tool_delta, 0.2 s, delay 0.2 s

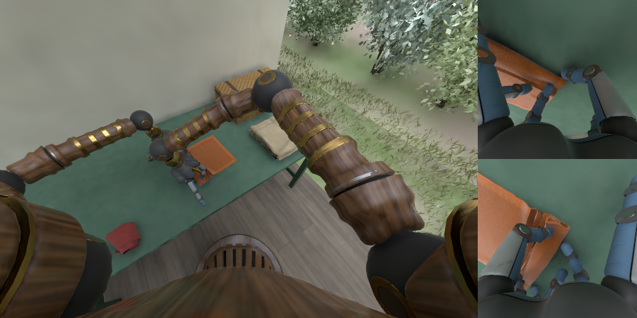R -213 729 366, 21 97 9, -90 23 -37, 30, tips 0 -25 179, 144 0 160, 0 25 179, -146 0 157. L -334 728 515, 21 97 9, -90 23 -37, 28, tips 0 24 179, 146 0 158, 0 -24 178, -146 0 158. Base. Head 0 56. Camera 1552, 0 83 55, 100 0 0

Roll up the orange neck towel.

R500494503508500501484t500508501i503500497m500491500r500500500 L500496505507499500487t500492500i500500500m500506501r500500500 B500500500
